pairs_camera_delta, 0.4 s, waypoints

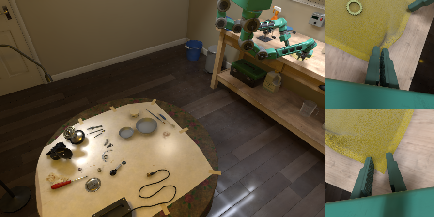R 1234 -443 1983, 27 26 93, 89 31 -35, 26. L 1176 -559 2066, 40 89 21, -74 45 -50, 5. Base. Camera 1133, 0 -75 -67

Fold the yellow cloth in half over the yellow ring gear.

R: position x=+0 y=+5 z=+7 rotation rx=+0.0 ry=-0.3 rz=+0.3 grip=-10 | L: position x=+0 y=-1 z=+0 rotation rx=+0.0 ry=-0.1 rz=+0.3 grip=+2 | base forward=+0 left=+0 turn_left=+0.0
